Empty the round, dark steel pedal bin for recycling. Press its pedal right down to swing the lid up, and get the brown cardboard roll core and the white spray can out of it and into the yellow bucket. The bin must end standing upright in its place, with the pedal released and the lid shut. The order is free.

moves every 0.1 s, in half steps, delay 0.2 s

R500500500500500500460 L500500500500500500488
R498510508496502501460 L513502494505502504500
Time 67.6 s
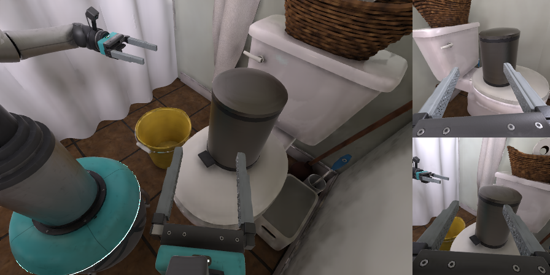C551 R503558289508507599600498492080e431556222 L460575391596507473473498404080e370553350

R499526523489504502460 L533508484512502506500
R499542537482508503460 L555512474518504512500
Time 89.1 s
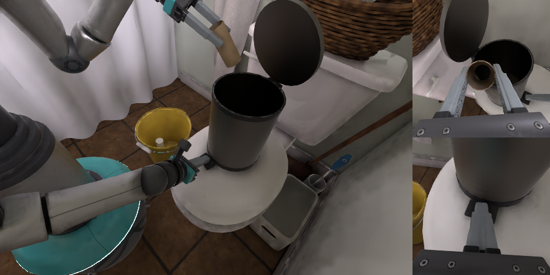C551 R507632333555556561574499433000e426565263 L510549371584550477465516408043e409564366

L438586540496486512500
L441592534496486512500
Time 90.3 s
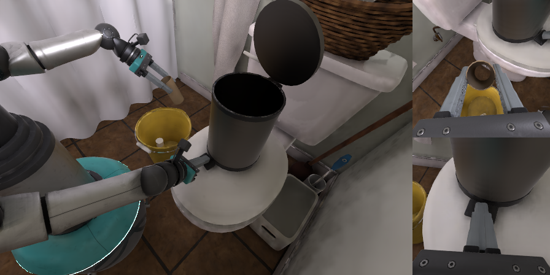C551 R507632333555556561574499433000e425565263 L474605390575567496492504400043e380560346

L453592520497486509500
L461574514498490508500
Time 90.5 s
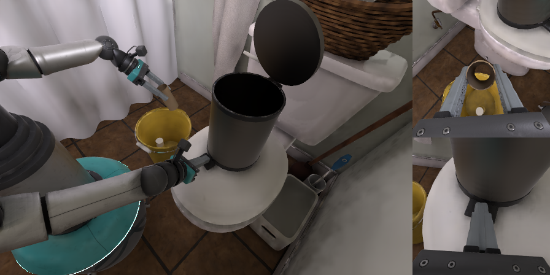C551 R507632333555556561574499433000e425565263 L468619393571570499498501400043e380560345

L472552512497492507500
L486528507
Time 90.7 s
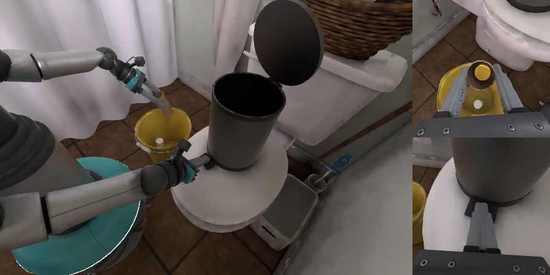C551 R507632333555556561574499433000e425565263 L464626394570572501502500400043e381560345

hold
L500500500501500502500
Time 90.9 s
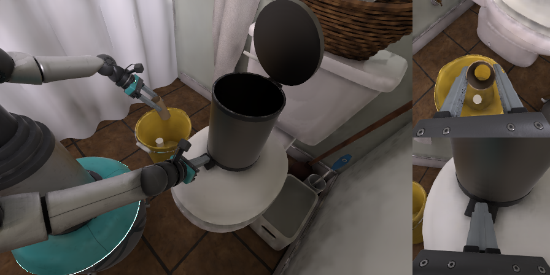C551 R507632333555556561574499433000e425565263 L460633396568574503505499400043e382561346

hold
hold
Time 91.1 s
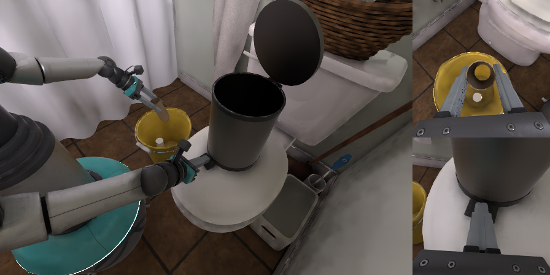C551 R507632333555556561574499433000e425565263 L460633396568574503505499400043e382561346

R496502498 L503528501502500506500
R496494498 L507558503506498513500
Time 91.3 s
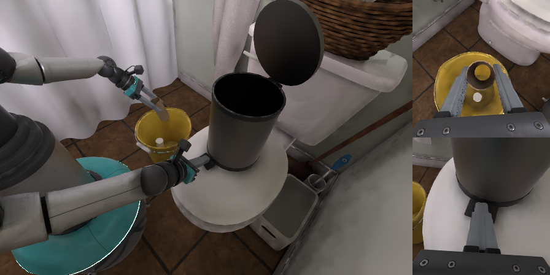C551 R507632333555556561574499433000e425565263 L460633396567574503505500400043e382561346

R498486501 L512580506508496519500
R500482500 L510594508509496523500
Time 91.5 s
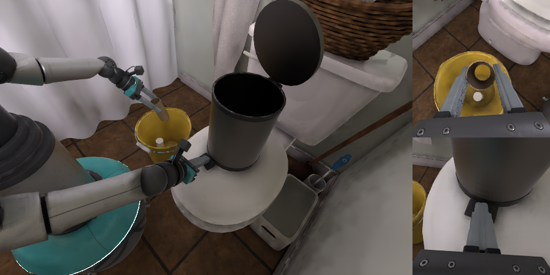C551 R507632333555557561574499433000e425566263 L460636396566575504505500400043e383561346

R500482500 L510600508510498525500
R500482500 L509600506511498526500
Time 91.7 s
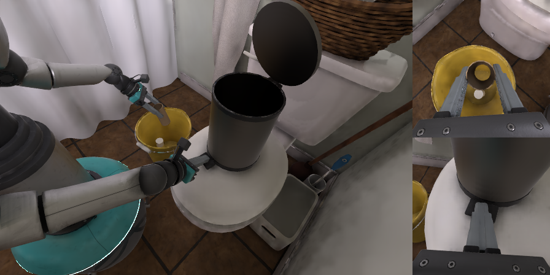C551 R507630333555557561575499433000e423566263 L462647397559580508507504400043e391564348

R498480497 L509594506511496524500
R495478493 L509588506509496520500
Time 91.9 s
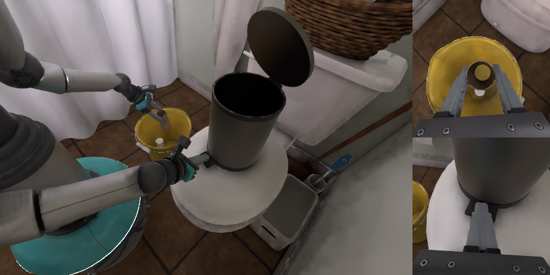C551 R506628333555557561575499433000e422566264 L463655397554584510507508401043e395565349

R488474486 L505572504508498519500
R482468481 L504556502506498515500
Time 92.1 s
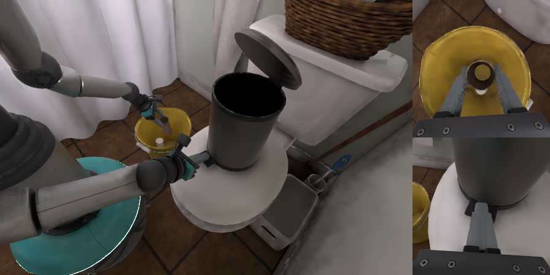C551 R506626333555557561575499433000e420566264 L464665398546588514507512401043e404566352

R485476481 L500534500502498511500
R494490492
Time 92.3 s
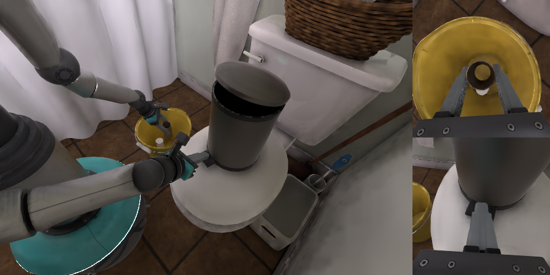C551 R505623332555557561575499433000e418566263 L465673399540590517507516402043e413566357

L497504499
hold
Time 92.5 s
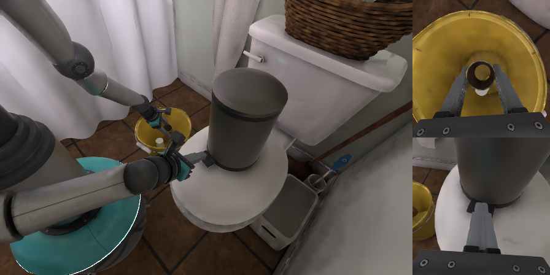C551 R503620329555558561575499433000e414567262 L465677399537591519507518402043e420565361

hold
R497500499500500500540 L499498498500500500538
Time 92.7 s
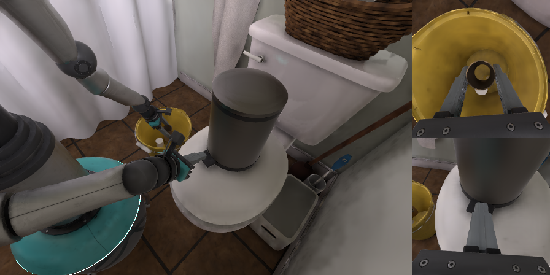C551 R503620329555557561574499433000e414567261 L465677399536591519507518402043e421564362

R496498498500500500540 L499494498
R490496490500500500540 L502478499497502492500
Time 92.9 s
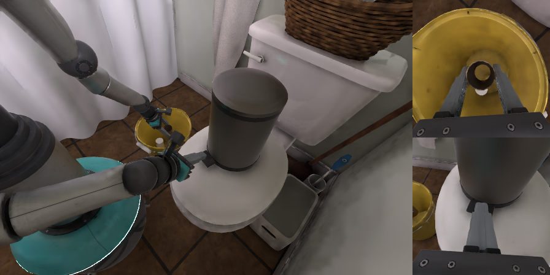C551 R503620329555557561575499433000e414567261 L465677399536591519507518402043e421565361

R485494481500500500540 L503458501496502483500
R476492473500500500540 L504434499493504476500
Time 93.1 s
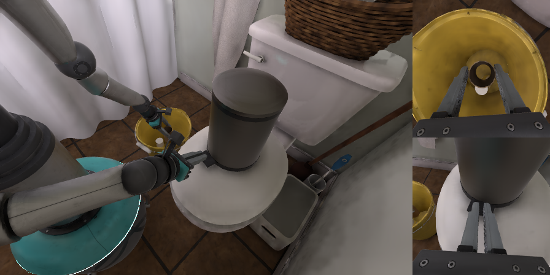C551 R503620329555557561575499433012e413567261 L465677399536591519507518402051e420565360

R473490468500500500540 L508416497492504471500e409498473
R470488467500500500540 L508408497493506468500e414492481
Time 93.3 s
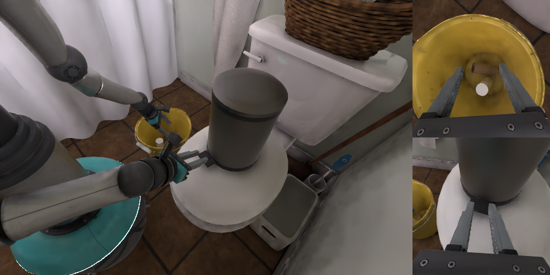C551 R501619327555557561575499433030e411567260 L465673399541589517507516401069e413566357

R470490467500500500532 L508406494492506467500e425488486
R473490468 L509408499492504467500
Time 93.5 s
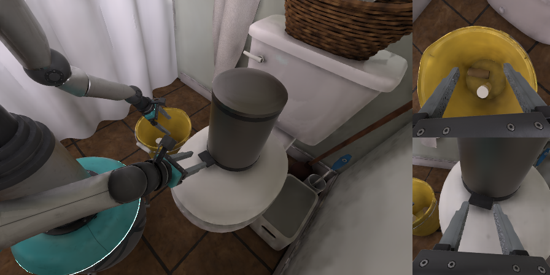C551 R497618323555557561574499433052e406567255 L466661399552584513507511401080e399565352

R474490469 L508414497491504470500
R479492476 L506432498493504476500
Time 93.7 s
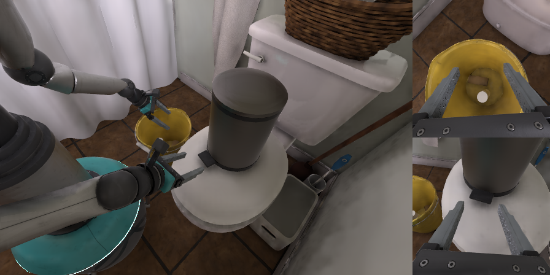C551 R494617319555558561575500433070e403566252 L467651398562578510506507400080e392564351

R484494484 L504452499495504482500
R492496491 L504474499498502489500
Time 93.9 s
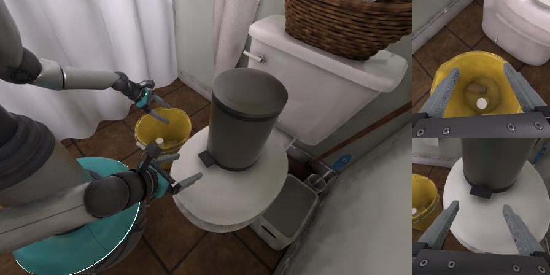C551 R492616317555558561574500433080e401566250 L467645398568573507506505400080e390563351

hold
hold
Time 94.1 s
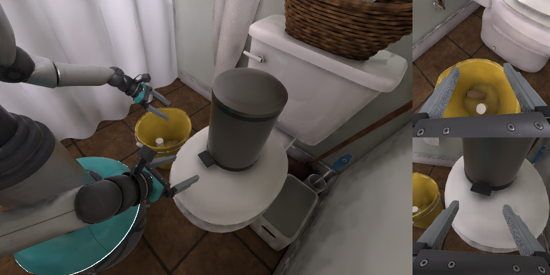C551 R490615315555557561574500433080e399565248 L468639398573568505505502400080e387563351

L500500500
hold
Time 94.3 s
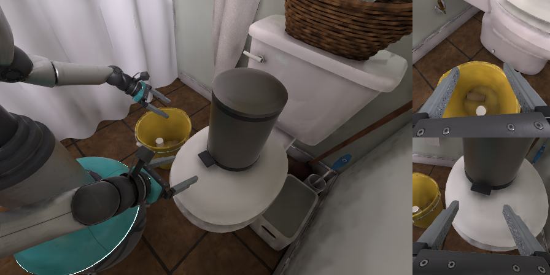C551 R490615315555557561574500433080e399565248 L468638398574567505504502400080e387562350

hold
hold
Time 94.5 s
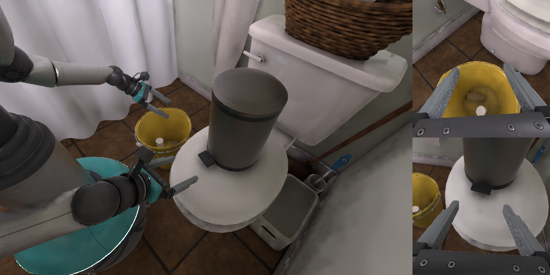C551 R490615315555558561574500433080e399565248 L468638398574567505504502400080e387562350

hold
hold
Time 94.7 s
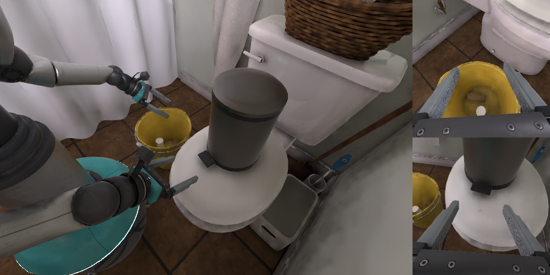C551 R490615315555558561575500433080e399565248 L468638398574567505504502400080e387562350

hold
hold
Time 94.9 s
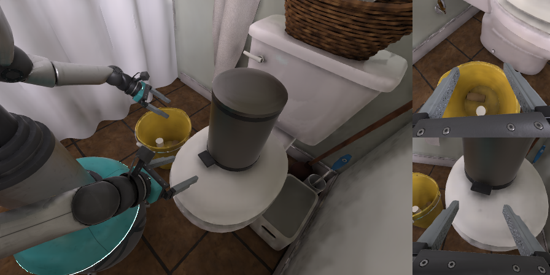C551 R490615315555558561575500433080e399565248 L468638398574567505504502400080e387562350

done
